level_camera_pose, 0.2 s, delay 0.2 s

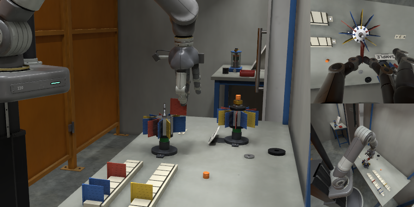R 95 244 1306, 3 99 12, 26 -13 96, 0, tips 0 -10 175, 30 95 176, 0 10 178, -30 103 174. Base. Camera 1296, 0 20 98, 100 0 0
R524561576503599512526487596000t500500500i500500500m500500500r500500500 B500500500

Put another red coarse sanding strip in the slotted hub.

R524562576504599513527486595000t500517491m500471484r500506496
